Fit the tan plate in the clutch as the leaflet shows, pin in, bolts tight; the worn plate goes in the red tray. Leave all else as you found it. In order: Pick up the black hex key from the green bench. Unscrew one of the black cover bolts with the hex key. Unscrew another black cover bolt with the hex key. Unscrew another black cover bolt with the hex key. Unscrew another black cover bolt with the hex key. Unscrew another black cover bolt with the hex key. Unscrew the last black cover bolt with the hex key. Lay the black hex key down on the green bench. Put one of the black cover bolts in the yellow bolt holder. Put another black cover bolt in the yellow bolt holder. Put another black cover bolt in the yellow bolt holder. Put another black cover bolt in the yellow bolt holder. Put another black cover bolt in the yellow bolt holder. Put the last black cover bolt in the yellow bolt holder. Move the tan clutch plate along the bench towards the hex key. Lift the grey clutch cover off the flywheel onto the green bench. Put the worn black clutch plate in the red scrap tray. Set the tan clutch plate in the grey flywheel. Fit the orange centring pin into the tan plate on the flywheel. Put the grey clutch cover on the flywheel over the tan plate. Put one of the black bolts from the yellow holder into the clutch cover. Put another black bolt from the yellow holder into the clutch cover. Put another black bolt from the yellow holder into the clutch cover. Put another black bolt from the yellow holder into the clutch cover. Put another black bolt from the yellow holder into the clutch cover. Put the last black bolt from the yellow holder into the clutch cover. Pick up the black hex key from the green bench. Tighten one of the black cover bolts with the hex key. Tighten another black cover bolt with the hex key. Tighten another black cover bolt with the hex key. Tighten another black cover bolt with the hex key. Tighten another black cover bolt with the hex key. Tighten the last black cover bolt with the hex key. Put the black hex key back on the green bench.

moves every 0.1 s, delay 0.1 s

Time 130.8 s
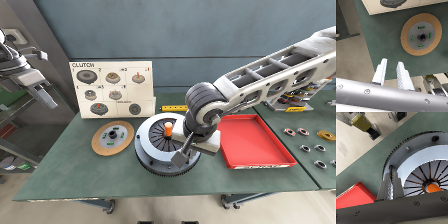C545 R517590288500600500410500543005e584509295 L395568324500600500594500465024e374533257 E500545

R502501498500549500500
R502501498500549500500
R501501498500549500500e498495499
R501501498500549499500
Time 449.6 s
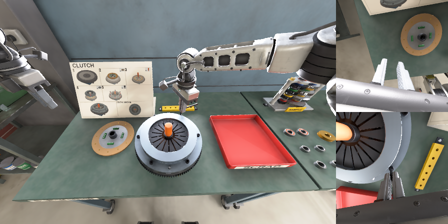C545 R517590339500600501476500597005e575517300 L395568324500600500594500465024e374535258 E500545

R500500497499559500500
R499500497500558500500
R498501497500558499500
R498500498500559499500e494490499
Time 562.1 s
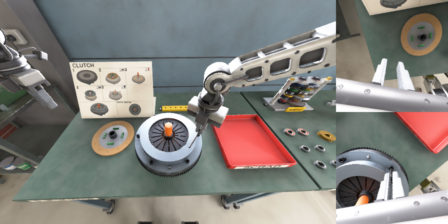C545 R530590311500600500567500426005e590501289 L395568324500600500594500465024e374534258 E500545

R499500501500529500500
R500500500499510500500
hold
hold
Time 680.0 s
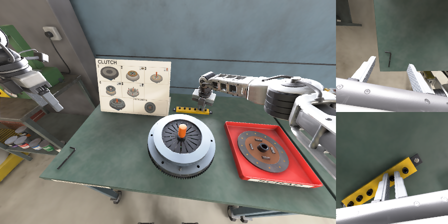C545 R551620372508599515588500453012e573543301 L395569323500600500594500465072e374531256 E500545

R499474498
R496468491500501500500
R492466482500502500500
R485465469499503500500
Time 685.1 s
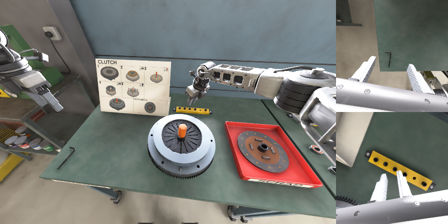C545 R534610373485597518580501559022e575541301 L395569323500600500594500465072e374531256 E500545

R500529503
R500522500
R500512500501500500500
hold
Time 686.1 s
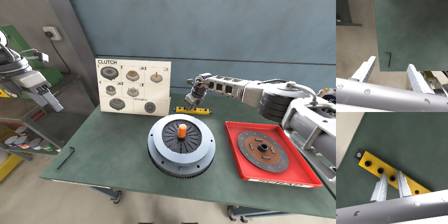C545 R534620374485597519579500561012e571546301 L395569323500600500594500465072e374531257 E500545

hold
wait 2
R500496500
R500485500
R499474499
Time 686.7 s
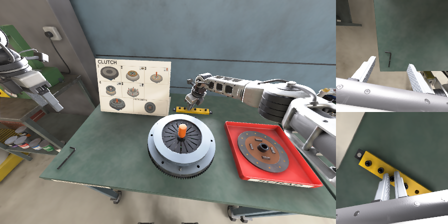C545 R534619374485597519579500561011e572545301 L395569323500600500594500465072e374531257 E500545

R494465493500498500500
R487461485500496500500e515474499
R477460473499493500500
R468462464499489500500
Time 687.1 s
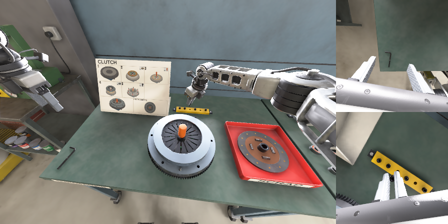C545 R530603370484597519576500565011e579534301 L395569323500600500594500465072e374531257 E500545

R465464460500485500500e505488500 Le500495499
R463469458499483500500e503481498 Le501495499
R461476456499481500500
R459484453499479500500
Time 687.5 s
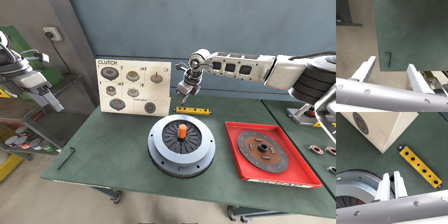C545 R516590355481597515563500578011e581529300 L395570324500600500594500465072e374531256 E500545

R457491451500478500500
R457495451500478500500
R457497451499480500500
R459499453499483501500
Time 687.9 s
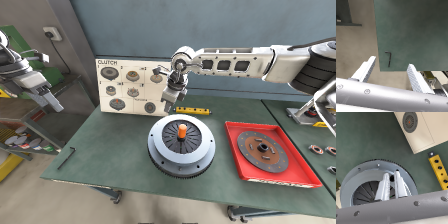C545 R495585331478597508531500595011e573525302 L395570323500600500594500465072e374530256 E500545

R464501459500486501500
R473506468500490500500
R488516483
R500524495
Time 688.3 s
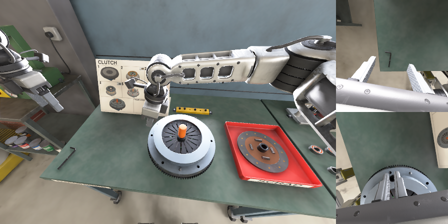C545 R481586315477597503512500599011e565526304 L395570323500600500594500465072e374530256 E500545

R505524500
R504518500e502507500
R502509500e500502500
Re499499500
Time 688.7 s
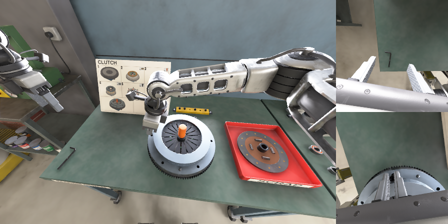C545 R482595314476597503513500599011e565529304 L395569323500600500594500465072e374530256 E500545

hold
hold
R500500500
R500501501500499501500
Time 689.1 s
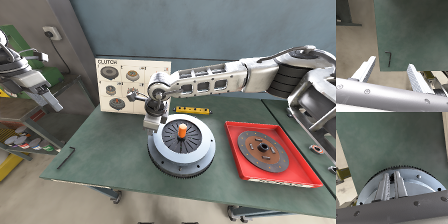C545 R482595314476597503513500599011e565528304 L395569323500600500594500465072e374530256 E500545

R500502501
R500503501
R500503500
R500504500
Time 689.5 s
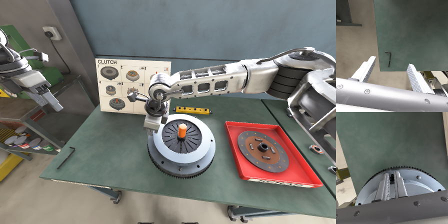C545 R482596315476597503512500599011e566529304 L395569323500600500594500465072e374530256 E500545

R500505500
R500505500
R500504500
R500503500
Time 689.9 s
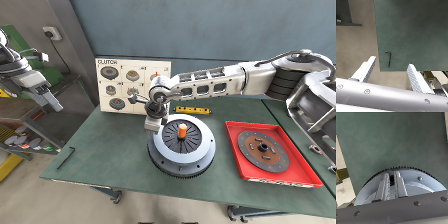C545 R482598315476597503512500599011e565530304 L395569323500600500594500465072e374530256 E500545

R500502500
hold
hold
R500501500500500500510
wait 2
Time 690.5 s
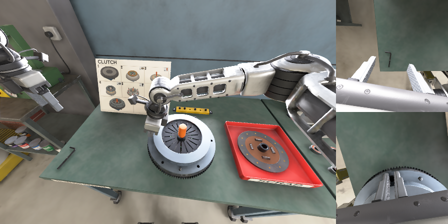C545 R482599315476597503512500599021e565531304 L395569323500600500594500465072e374530256 E500545

hold
R500499500
R499495500
R499489500
R498484500
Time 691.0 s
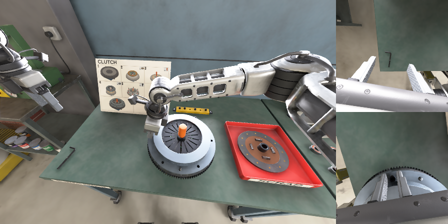C545 R482598315476597503512500599021e565530304 L395569323500600500594500465072e374530256 E500545

R499481503500501500500
R502479511500504500500
R509483522500509500500
R522492537500518501500
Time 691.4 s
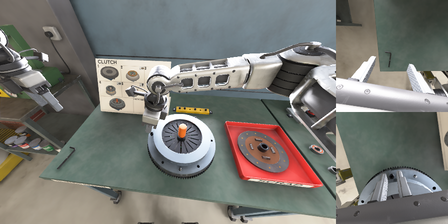C545 R482590317476597503515500599021e566526304 L395569323500600500594500465072e374530256 E500545

R534500549500526501500
R540504554501532501500
R541506555501536501500
R541511554501538501500
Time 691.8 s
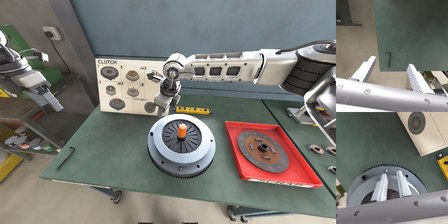C545 R498589339478596514555500584021e575527301 L395569323500600500594500465072e374530256 E500545

R540517553501537501500
R539524551502535501500
R537530549502531500500
R535533547501525500500
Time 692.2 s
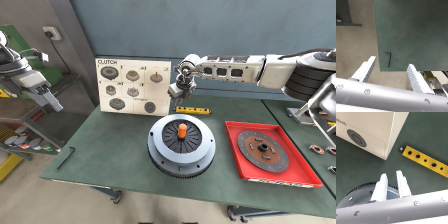C545 R516597362488596525591501542021e575532302 L395569323500600500594500465072e374530256 E500545

R530534540501519500500
R518536524501511500500
R506535510
R501529503501500500500
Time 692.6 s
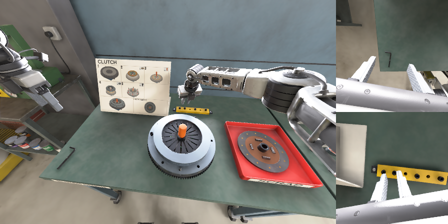C545 R527613376494596528598501519021e568542302 L395569323500600500594500465072e374530256 E500545

R499520500
R499510500
hold
hold
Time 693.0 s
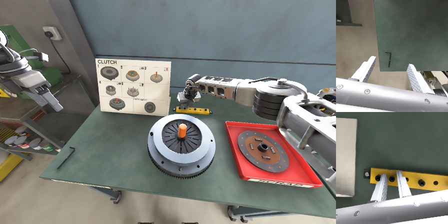C545 R527620376494596529598500519021e567545302 L395569323500600500594500465072e374530256 E500545

hold
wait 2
R499499500
hold
hold
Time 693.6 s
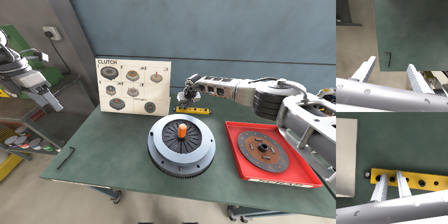C545 R527620376494596529598501519021e567545302 L395569323500600500594500465072e374530256 E500545

hold
R500500500500500500478
hold
hold
hold
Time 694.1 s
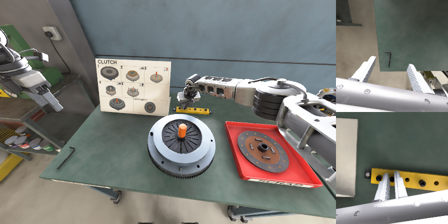C545 R527620376494596529598501520012e567545302 L395569323500600500594500465072e374530256 E500545

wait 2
R500497500
R500486499
R499474498
R497466494e511477501
R491462486500498500500e512471501
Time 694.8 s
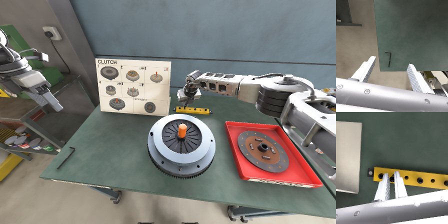C545 R526612375494595529598501519012e570539303 L395569323500600500594500465072e374530256 E500545

R482462474500496499500e514471499
R475463463499494499500e514475496
R471464459499493500500e509477497
R470466458500492500500
